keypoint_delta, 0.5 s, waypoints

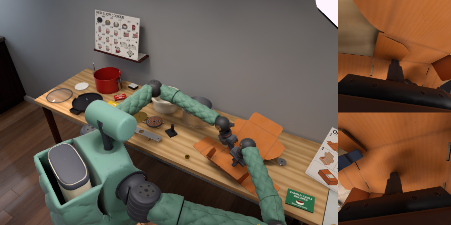R 354 1274 1121, -19 95 23, 61 30 -73, 0. L 362 1259 1224, 38 92 -14, 59 -35 -73, 0. Base. Camera 1289, -1 62 79, 100 2 0

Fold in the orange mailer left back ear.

R499508501501501498501500498 L469414512415518465446516553 B500500500
